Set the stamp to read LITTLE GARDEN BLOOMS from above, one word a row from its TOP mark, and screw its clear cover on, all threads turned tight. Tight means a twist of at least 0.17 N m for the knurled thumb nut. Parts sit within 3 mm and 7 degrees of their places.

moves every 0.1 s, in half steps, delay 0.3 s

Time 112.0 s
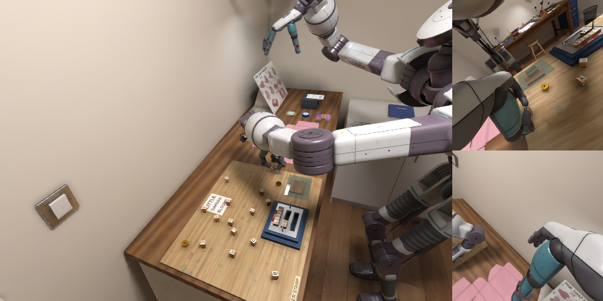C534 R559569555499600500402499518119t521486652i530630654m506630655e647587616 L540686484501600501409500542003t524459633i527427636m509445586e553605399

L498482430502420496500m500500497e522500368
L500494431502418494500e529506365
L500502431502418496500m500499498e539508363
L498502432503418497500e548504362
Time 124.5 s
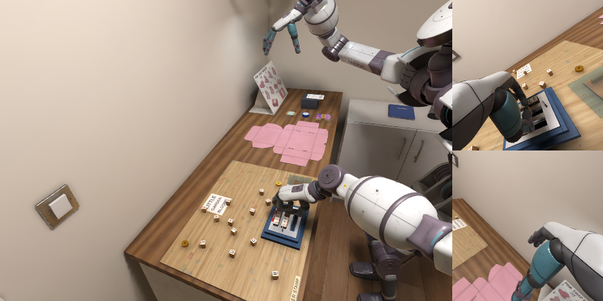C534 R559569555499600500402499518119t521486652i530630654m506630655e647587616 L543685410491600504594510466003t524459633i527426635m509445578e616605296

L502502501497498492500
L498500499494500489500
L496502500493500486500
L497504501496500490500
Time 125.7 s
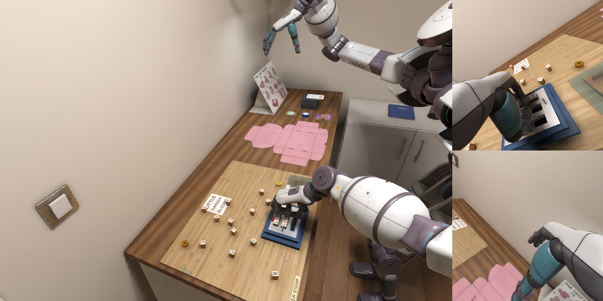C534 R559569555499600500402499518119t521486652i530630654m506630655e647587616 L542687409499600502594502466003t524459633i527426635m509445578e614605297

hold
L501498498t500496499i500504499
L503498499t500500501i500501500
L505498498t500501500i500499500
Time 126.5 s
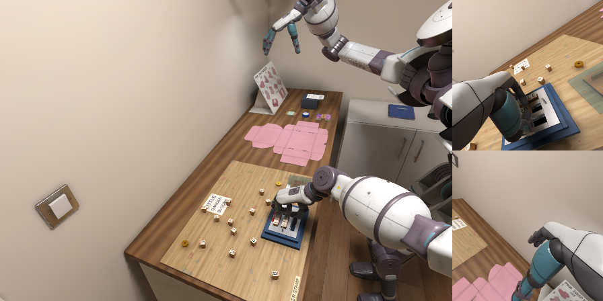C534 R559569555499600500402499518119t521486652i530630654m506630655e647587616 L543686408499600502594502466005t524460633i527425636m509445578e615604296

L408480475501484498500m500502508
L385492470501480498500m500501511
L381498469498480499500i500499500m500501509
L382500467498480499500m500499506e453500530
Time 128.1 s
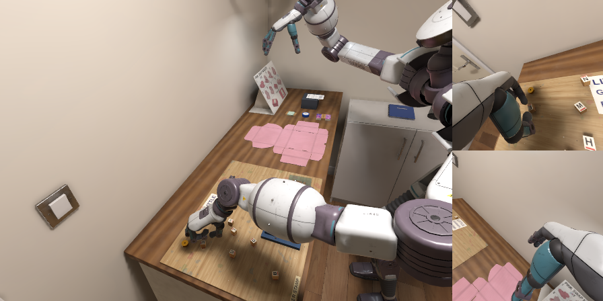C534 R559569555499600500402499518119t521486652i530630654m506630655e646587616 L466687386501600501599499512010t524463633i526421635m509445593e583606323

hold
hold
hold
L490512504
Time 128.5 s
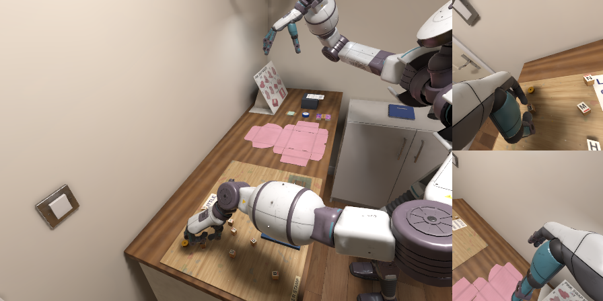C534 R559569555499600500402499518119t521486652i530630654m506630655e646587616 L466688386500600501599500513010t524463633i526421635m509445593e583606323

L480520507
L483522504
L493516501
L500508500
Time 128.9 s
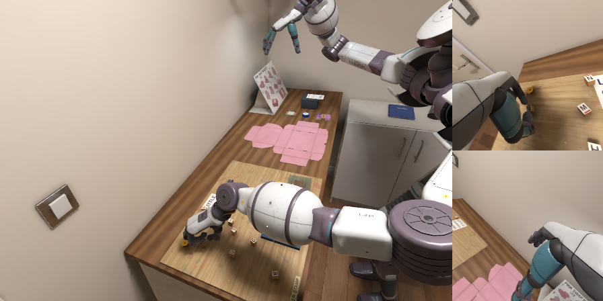C534 R559569555499600500402499518119t521486652i530630654m506630655e646587616 L464690386500600501599500512010t524463633i526421635m509445593e581608325

hold
hold
hold
Lt500498500i500502500
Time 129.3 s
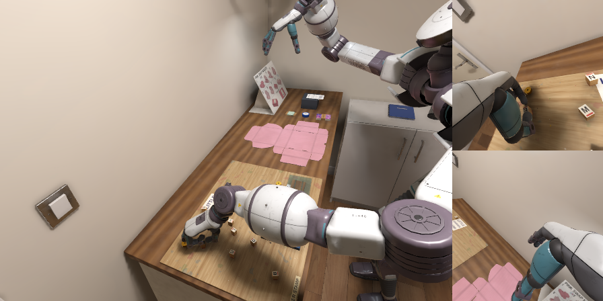C534 R559569555499600500402499518119t521486652i530630654m506630655e646587616 L463692386500600501599500512010t524463633i526421635m509445593e581609325

Lt500495500i500505500
hold
Li501505500
Lt500498500i501505500
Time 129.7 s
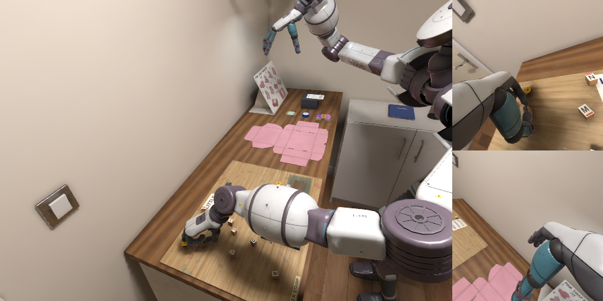C534 R559569555499600500402499518119t521486652i530630654m506630655e646587616 L463692387500600501599500512007t524461633i526422636m509445593e581609325

Lt500502500i500501500
Lt500500498i500502498m500500499
Lt501497497i501504497m500500496
L500498500t501497498i501503498
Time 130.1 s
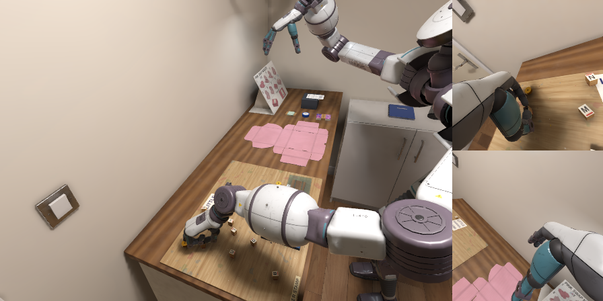C534 R559569555499600500402499518119t521486652i530630654m506630655e646587616 L463692386500600501599500512003t524459634i527427636m509445593e581609325

L500484500t501495499i501504499m500500496
L502466501500502500500i500505498m500500496
L509444504501512498500t500494499m500500496
L521434506501526498500t500493497i501506497m500500496e517466475
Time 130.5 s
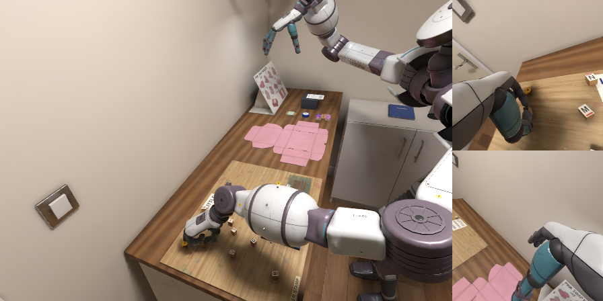C534 R559569555499600500402499518119t521486652i530630654m506630655e646587616 L463691386500600501599500512003t524460633i527427635m509445589e581608325

L539444511500548496500
L552462515500568496500t501492497i501507497m500500496e533472462
L558480517502574496500e531480465
L558492517502574494500m500500496
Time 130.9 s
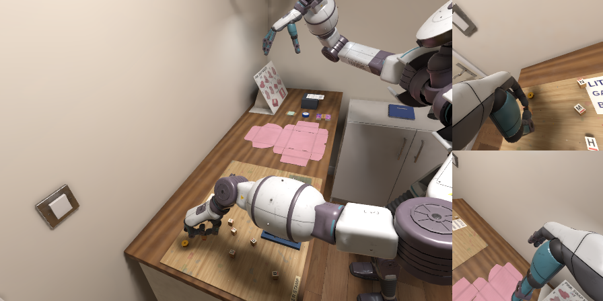C534 R559569555499600500402499518119t521486652i530630654m506630655e646587616 L468679388501600500600499492003t524460633i527427635m509445584e585603320

L555500518500574494500
L555502518500574494500
L559502520500576494500
L563502521500578494500m500499499e493512508
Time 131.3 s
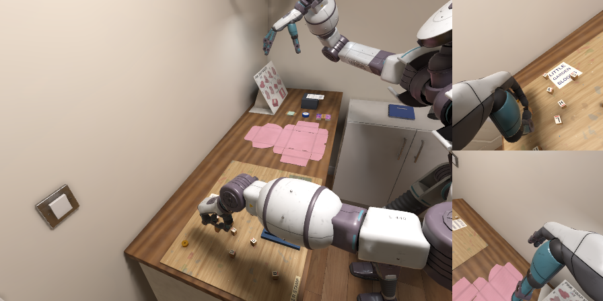C534 R559569555499600500402499518119t521486652i530630654m506630655e646587616 L480676392503600498581497441003t524459634i527427636m509445580e590601314

L564502522499582493500e485510515
L564500522499582493500e481510520
L564502522498582495500e477512525
L564500522495582496500e473508528
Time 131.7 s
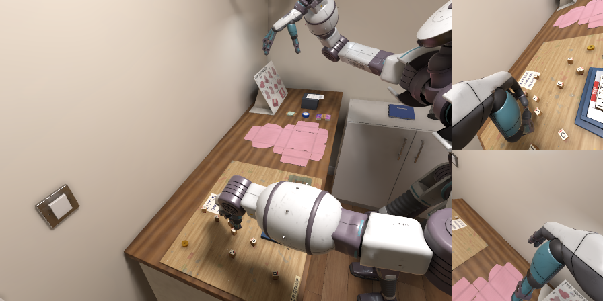C534 R559569555499600500402499518119t521486652i530630654m506630655e646587616 L494676396504600495535494406003t524459634i527427636m509444579e590604315

L566502523495582496500e473508530
L567502521495582496500e469504533
L567502521495582496500e472500532
L565502520493582497500e471500534
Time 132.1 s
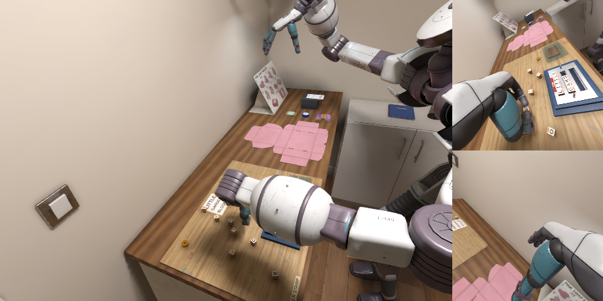C534 R559569555499600500402499518119t521486652i530630654m506630655e646587616 L508676401500600491475491404003t524459634i527427636m509444578e586605319

L565502520494582498500e474498531
L567502521494582498500e475490529
L567502521494582500500e479486524
L566502518494582500500e483488521
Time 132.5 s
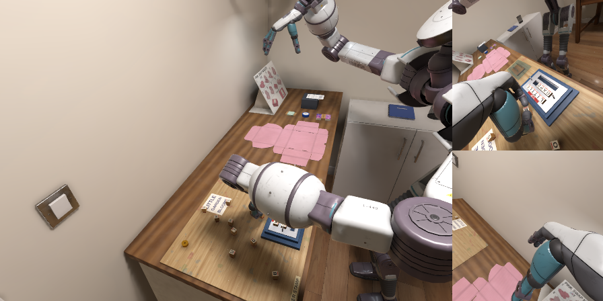C534 R559569555499600500402499518119t521486652i530630654m506630655e646587616 L522676405493599490424488437003t524459634i527427636m509444578e581605325

L566504518496582500500e483492521
L566510518496582500500e486496518
L559516515496572500500e489504515
L540520512497550501500e494508510
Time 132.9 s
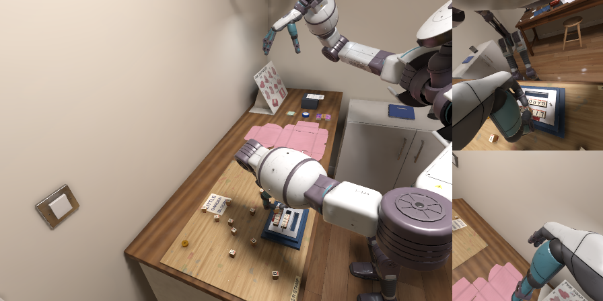C534 R559569555499600500402499518119t521486652i530630654m506630655e646587616 L536676410486599494401486493003t524459634i527427636m509444578e577602328

L523522507498530499500e494508508
L507512503e496502505
hold
L500500500500500500500
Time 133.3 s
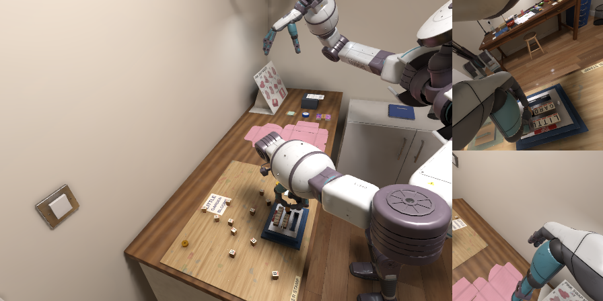C534 R559569555499600500402499518119t521486652i530630654m506630655e647587616 L545680413483599499407484532003t524459634i527427636m509444578e576603331

hold
L502504501501500503500
L502510501501498507500
L502514501501496507500
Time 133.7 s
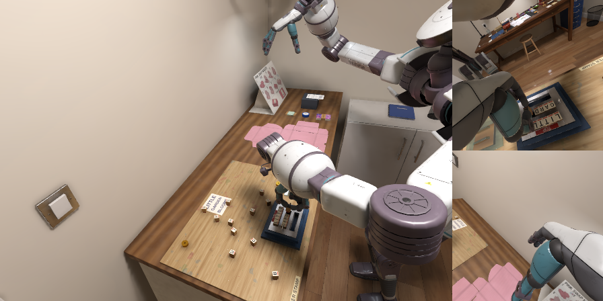C534 R559569555499600500402499518119t521486652i530630654m506630655e646587616 L545680413483599499407485533003t524459634i527427636m509444578e576603331

L500516500
L498518499
L500516500
L500514500
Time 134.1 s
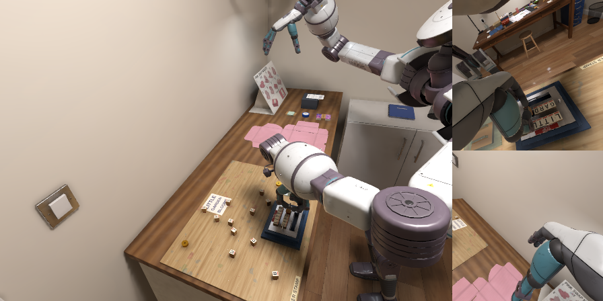C534 R559569555499600500402499518119t521486652i530630654m506630655e646587616 L545683413479598499407481532003t524459634i527427636m509444578e577604330

L500508500
L500504500
L502502501497500497500
L502502501495500491500
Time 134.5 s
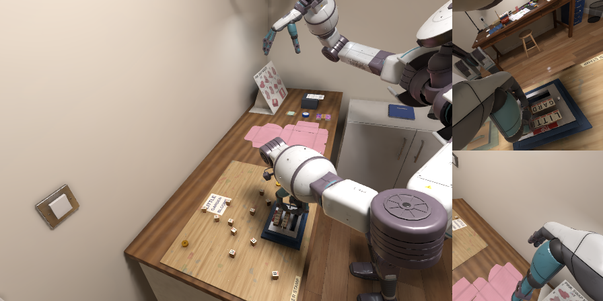C534 R559569555499600500402499518119t521486652i530630654m506630655e646587616 L545686413480598499407481532003t524459634i527427636m509444578e577606330

L497500501495500487500
L497502501495500487500
L498504499
L499504497
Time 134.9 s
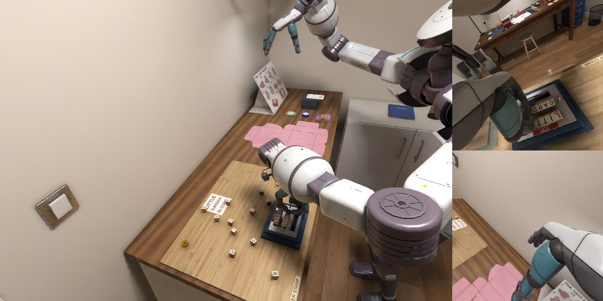C534 R559569555499600500402499518119t521486652i530630654m506630655e646587616 L545686413485599497406487532003t524460634i527427636m509444578e575607333

L498502495504500502500
L496502494506500502500
hold
hold
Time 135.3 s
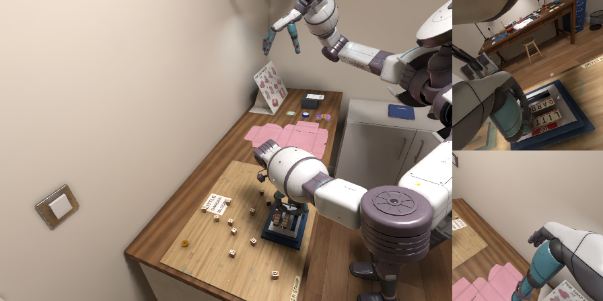C534 R559569555499600500402499518119t521486652i530630654m506630655e646587616 L545687413488599496406490532003t524460634i527427636m509444578e574607333

L500500500
hold
Lt501495498i501504498
Lt500499500i500501500
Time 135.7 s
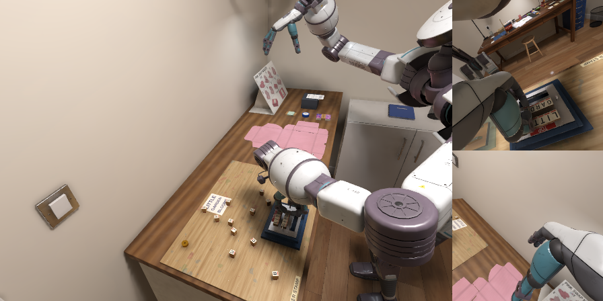C534 R559569555499600500402499518119t521486652i530630654m506630655e646587616 L545687412487599498406489532003t524460634i527427636m509444578e575607332

Lt500501500i500499500
hold
Lt500502500i500498500
Lt500503500i499495500m500501505
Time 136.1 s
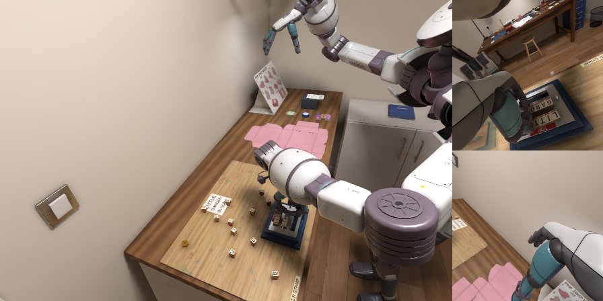C534 R559569555499600500402499518119t521486652i530630654m506630655e646587616 L545687412487599498406489532004t524460634i527427636m509444578e575607332

Lt500504500i499494500m500502509
Lt500502499m500501510
Lm500500508
Lm500499506
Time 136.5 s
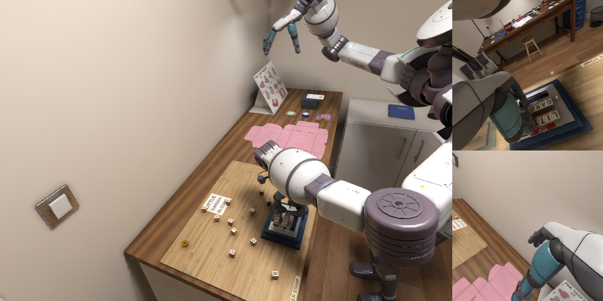C534 R559569555499600500402499518119t521486652i530630654m506630655e646587616 L545687412487599498406489532008t524462634i526422636m509446583e575607332

Li500500499
L503498499
L503488499
L500472500e502484494
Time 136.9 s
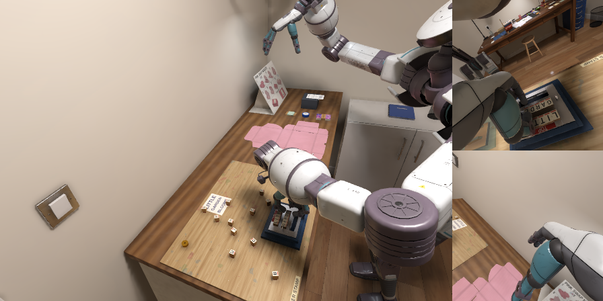C534 R559569555499600500402499518119t521486652i530630654m506630655e646587616 L545687412487599498406489532010t524463633i526420636m509445592e575607332

L486468503500482500500e498480499
L458476509501448498500e496490505
L434488514501422498500e494504508
L424494516503414499500e498508506
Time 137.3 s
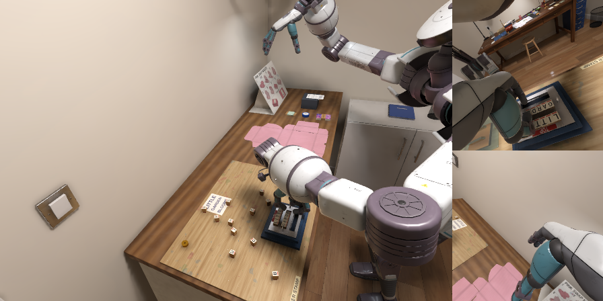C534 R559569555499600500402499518119t521486652i530630654m506630655e646587616 L544682412487599497404488527010t524463633i526420635m509445592e575604332

L427502515503414497500e499510502
L427502515505414498500e503508497
L429500516504412500500e506508492
L427498515504412502500e510506487
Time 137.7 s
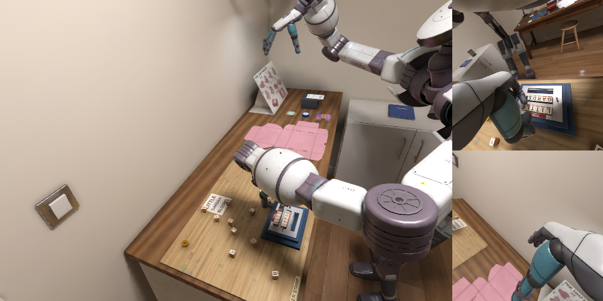C534 R559569555499600500402499518119t521486652i530630654m506630655e647587616 L529681415493599491406491467010t524463633i526420635m509445592e574606334

L427502513506414502500e514506482
L426500513505414504500e515502480
L427502513505412504500e515500478
L429502514505412504500e515498478
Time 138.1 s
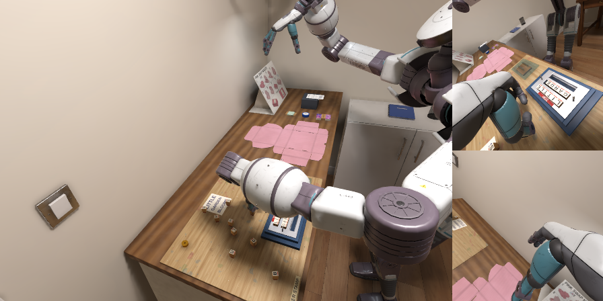C534 R559569555499600500402499518119t521486652i530630654m506630655e646587616 L513681418501600491446492416010t524463633i526420635m509445592e575607332

L427498513505412504500e515492480
L427500513504414506500e511486485
L432500513503416508500e504480491
L436500513503422508500e502476494
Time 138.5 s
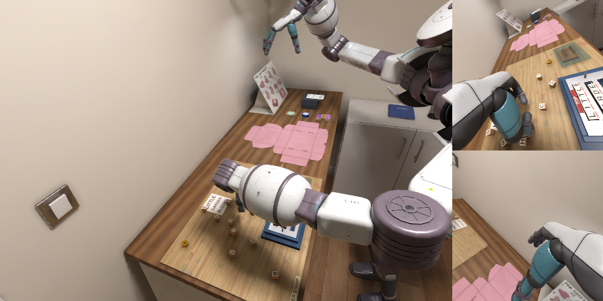C534 R559569555499600500402499518119t521486652i530630654m506630655e646587616 L497681421506600494509493401010t524463633i526420635m509445592e577606329

L442500511503428508500e493474506
L445500512501432507500
L447502513501436507500e485502520
L447508513501434507500e486536524
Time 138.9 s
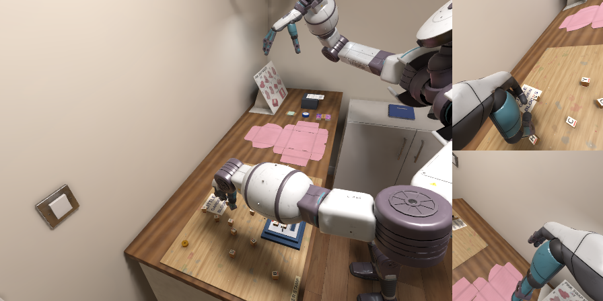C534 R559569555499600500402499518119t521486652i530630654m506630655e646587616 L483681423505600499563495422010t524463633i526420635m509445592e576601330

L441514512500428506500e483562536
L438520514500426506500e474556552
L454530511498444506500
L473532508498466506500
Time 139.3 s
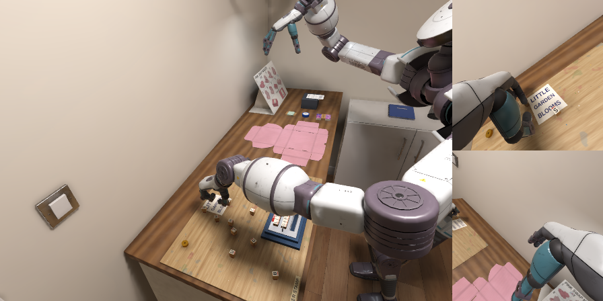C534 R559569555499600500402499518119t521486652i530630654m506630655e647587616 L471682426503600502593497463010t524463633i526420635m509445592e573607336

L488522504498484504500
hold
hold
hold
